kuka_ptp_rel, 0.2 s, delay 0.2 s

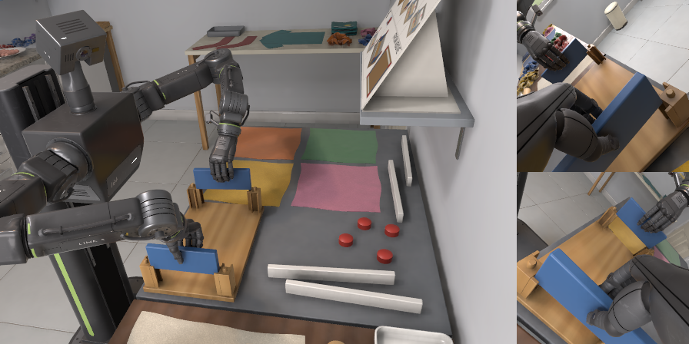R joints -38 107 38 114 134 -67 -69, 395 -272 113, 2 -3 -100, -7 100 -3, 8, tips 13 25 104, 19 46 106, 4 46 104, -10 45 102, -24 44 92. L joints 107 42 -101 116 121 -53 -32, 394 30 121, -2 1 -100, 14 99 1, 8, tips 14 -28 105, 18 -49 105, 2 -46 104, -10 -45 102, -23 -46 91. Torso joints 574. Base. Camera 736 -875 713, -21 83 -52, 98 21 -7

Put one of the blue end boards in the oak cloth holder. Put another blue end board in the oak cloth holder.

R: PTP_REL {A1 -0.40, A2 0.12, A3 -0.15, A4 0.20, A5 -0.17, A6 0.61, A7 -0.08}
R: GRIP(0.0)
R: SET_thumb({thumb_x -0.9, thumb_y -5.0, thumb_z 3.5})
R: SET_index({index_x 0.7, index_y 2.4, index_z 1.3})
R: SET_middle({middle_x 0.5, middle_y 1.0, middle_z 0.8})
L: PTP_REL {A1 -0.01, A2 0.04, A3 0.02, A4 -0.05, A5 0.05, A6 -0.06, A7 -0.08}
L: GRIP(0.0)
L: SET_thumb({thumb_x -1.3, thumb_y 4.5, thumb_z 3.0})
L: SET_index({index_x -0.1, index_y -3.1, index_z 0.9})
